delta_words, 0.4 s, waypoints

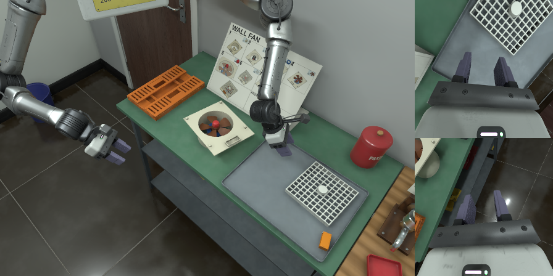R -269 790 576, 75 64 -17, -22 -1 -98, 38. L 277 838 646, 54 83 -17, -30 0 -96, 47. Base. Camera 958, 0 77 63, 100 0 0

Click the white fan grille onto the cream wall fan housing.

R right 1 L right 1 tipaway 0 B601543500
